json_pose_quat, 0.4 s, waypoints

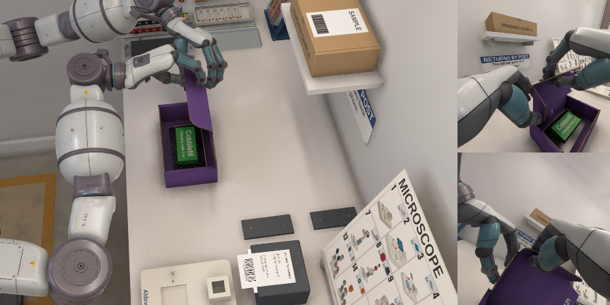R 814 173 205, 74 -1 -67, 67 -1 74, 0, tips 21 50 152, 29 67 154, 5 68 154. L 830 225 141, 1 -64 -77, -86 39 -34, 41, tips 20 -26 153, 30 -88 155, 6 -88 155. Base. Camera 759 -731 1132, 9 59 -81, 99 -15 0
{"right": {"position": [0.814, 0.173, 0.205], "rotation": [0.291, 0.650, 0.642, 0.285], "gripper": 0.000, "thumb": [0.021, 0.050, 0.152], "index": [0.029, 0.067, 0.154], "middle": [0.005, 0.068, 0.154]}, "left": {"position": [0.830, 0.225, 0.141], "rotation": [0.165, 0.465, -0.817, 0.299], "gripper": 0.041, "thumb": [0.020, -0.026, 0.153], "index": [0.030, -0.088, 0.155], "middle": [0.006, -0.088, 0.155]}, "base": [0.000, 0.000, 0.000]}

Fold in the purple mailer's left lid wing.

{"right": {"position": [0.815, 0.173, 0.202], "rotation": [0.289, 0.652, 0.642, 0.283], "thumb": [0.024, 0.074, 0.142], "index": [0.029, 0.049, 0.145], "middle": [0.007, 0.058, 0.149]}, "left": {"position": [0.830, 0.214, 0.142], "rotation": [0.155, 0.461, -0.818, 0.307], "gripper": 0.042, "thumb": [0.024, -0.026, 0.153]}}
